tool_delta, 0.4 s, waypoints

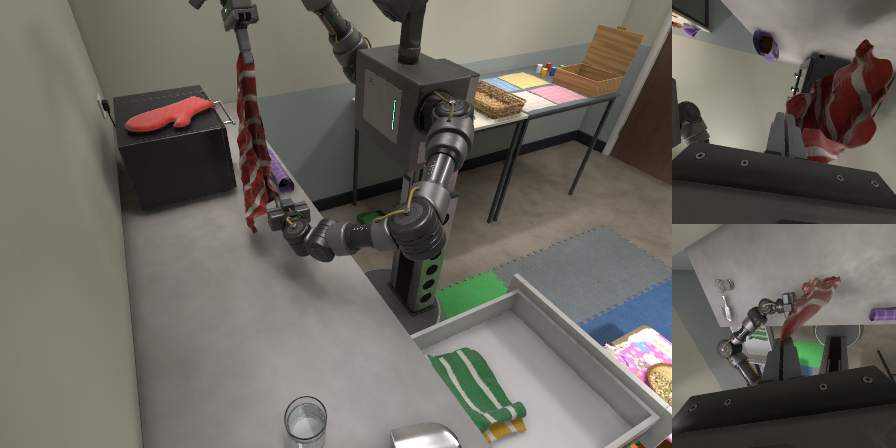R -210 285 980, 17 91 -37, -44 40 80, 2. L -164 674 949, -38 10 92, -93 0 -38, 2. Camera 1739, 0 63 78, 100 0 0

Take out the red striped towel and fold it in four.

R497505499500500535498 L490497485499505500498
